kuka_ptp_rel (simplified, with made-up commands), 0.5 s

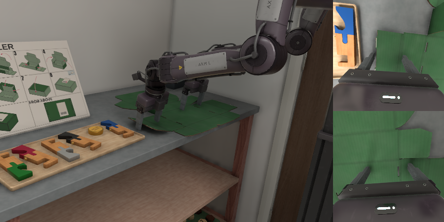R joints 11 -2 -21 64 5 -66 18, 504 -96 16, 18 0 -98, -2 -100 0, 110. L joints -5 5 2 82 -22 -60 19, 460 219 23, 26 -10 -96, -3 -99 10, 80. Torso joints 924. Base. Camera -249 976 422, 60 -73 -32, -75 -66 8

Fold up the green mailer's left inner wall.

R: GRIP(110.0)
L: PTP_REL {A1 -0.87, A2 -1.72, A3 -0.38, A4 4.58, A5 -0.46, A6 -3.89, A7 1.17}
